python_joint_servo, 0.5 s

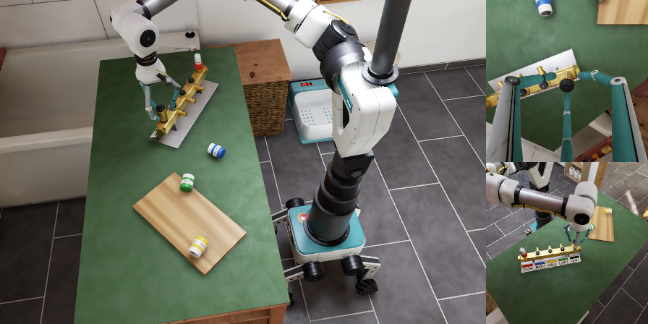R joints 122 43 -117 84 -70 85 -153, 588 -207 996, 0 0 -100, 99 15 0, 52, tips 0 -32 199, 28 16 199, -28 16 199. Torso joints 298. Base. Camera 446 681 1891, -8 -58 -81, -99 15 -1
arm.servo_j([2.124, 0.742, -2.040, 1.471, -1.218, 1.481, -2.663])
arm.gripper.move(0.052)
arm.move_thumb(0.000, -0.032, 0.199)
arm.move_index(0.028, 0.016, 0.199)
arm.move_middle(-0.028, 0.016, 0.199)
torso.move(0.298)
base.move(0.000, 0.000, 0.000)

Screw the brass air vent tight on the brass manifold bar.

arm.servo_j([2.129, 0.742, -2.043, 1.479, -1.225, 1.482, -2.647])
arm.gripper.move(0.040)
arm.move_thumb(0.000, -0.025, 0.199)
arm.move_index(0.021, 0.012, 0.199)
arm.move_middle(-0.023, 0.013, 0.199)
